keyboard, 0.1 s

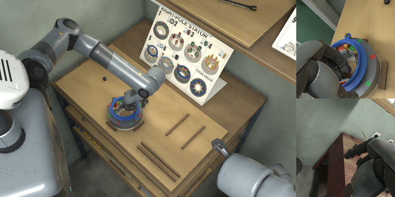R 252 705 240, 0 100 0, 95 0 31, 71, tips 17 -13 122, 29 105 124, 6 44 75, -13 40 67. L -58 1115 743, 14 99 -2, 99 -14 -2, 37, tips 17 -18 123, 26 -72 125, 6 -72 124, -13 -41 63. Base. Camera 1200, 0 82 57, 100 1 0

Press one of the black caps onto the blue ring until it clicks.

L> r1 x1 index 0 -1 0 middle 0 -1 0 ring 0 1 2
